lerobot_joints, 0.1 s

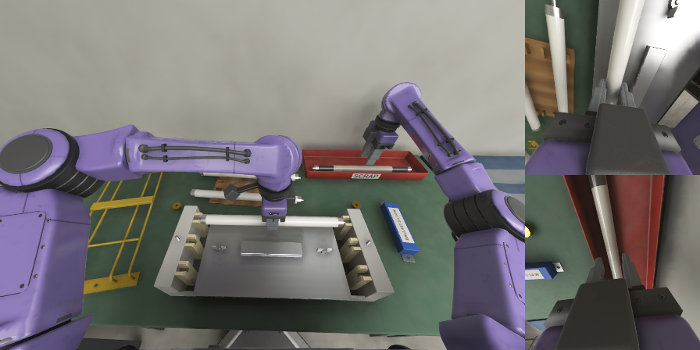R joints 89 42 111 56 -52 -135 -26, 626 -383 70, 0 0 -100, 100 -2 0, 35. L joints 115 18 85 109 -35 -103 29, 368 -25 78, 0 0 -100, -100 2 0, 25. Torso joints 625. Base. Head 0 46. Camera 132 0 488, 70 0 -72, 0 -100 0
{"right_j1.pos": 88.6, "right_j2.pos": 42.2, "right_j3.pos": 111.5, "right_j4.pos": 56.0, "right_j5.pos": -51.9, "right_j6.pos": -135.4, "right_j7.pos": -26.4, "right_grip.pos": 37, "left_j1.pos": 114.8, "left_j2.pos": 18.3, "left_j3.pos": 84.6, "left_j4.pos": 108.6, "left_j5.pos": -34.7, "left_j6.pos": -102.7, "left_j7.pos": 28.8, "left_grip.pos": 26, "t1.pos": 624.7, "forward.pos": 0.0, "left.pos": 0.0, "turn_left.pos": 0.0, "pan.pos": -0.1, "tilt.pos": 45.8}

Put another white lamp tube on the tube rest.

{"right_j1.pos": 88.6, "right_j2.pos": 42.4, "right_j3.pos": 111.5, "right_j4.pos": 56.2, "right_j5.pos": -51.9, "right_j6.pos": -135.3, "right_j7.pos": -26.3, "right_grip.pos": 37, "left_j1.pos": 117.3, "left_j2.pos": 18.2, "left_j3.pos": 85.4, "left_j4.pos": 107.3, "left_j5.pos": -31.4, "left_j6.pos": -104.4, "left_j7.pos": 28.7, "left_grip.pos": 0, "t1.pos": 625.2, "forward.pos": 0.0, "left.pos": 0.0, "turn_left.pos": 0.0, "pan.pos": -0.2, "tilt.pos": 45.8}
